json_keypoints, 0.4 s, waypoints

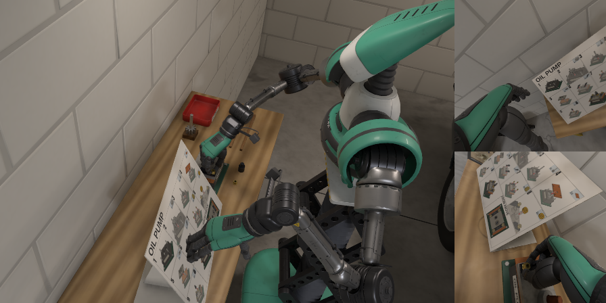R 425 -37 88, 0 0 -100, 75 66 0, 2, tips 15 34 124, 16 59 124, 7 43 71, -10 41 63, -21 39 57. L 372 465 342, 0 0 -100, -100 0 0, 96, tips 15 12 123, 21 -106 124, 4 -106 125, -13 -107 122, -28 -104 102. Base. Camera 390 1023 1132, 0 -74 -67, -99 -9 11
{"right": {"points": [425.8, -37.7, 208.3, 417.1, -44.4, 88.3, 433.7, -29.7, 88.4], "thumb": [15.1, 33.8, 123.9], "index": [15.9, 58.7, 124.1], "middle": [6.7, 43.4, 71.1], "ring": [-9.8, 40.8, 63.1], "little": [-21.2, 39.4, 57.0]}, "left": {"points": [372.1, 465.3, 462.4, 314.3, 465.4, 342.3, 430.3, 465.4, 342.5], "thumb": [15.0, 12.0, 123.1], "index": [21.1, -105.6, 124.2], "middle": [4.0, -106.2, 125.3], "ring": [-12.6, -106.9, 121.5], "little": [-28.1, -104.4, 102.2]}, "base": [0.0, 0.0, 0.000]}

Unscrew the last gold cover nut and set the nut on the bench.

{"right": {"points": [425.8, -35.5, 207.1, 422.6, -45.1, 87.1, 428.1, -25.9, 87.1], "thumb": [16.3, 45.8, 120.4], "index": [17.2, 49.9, 121.8], "middle": [6.7, 43.7, 67.6], "ring": [-9.7, 41.7, 60.3], "little": [-21.3, 40.4, 54.6]}, "left": {"points": [372.8, 465.4, 461.9, 315.0, 465.6, 341.9, 431.0, 465.5, 342.0]}}
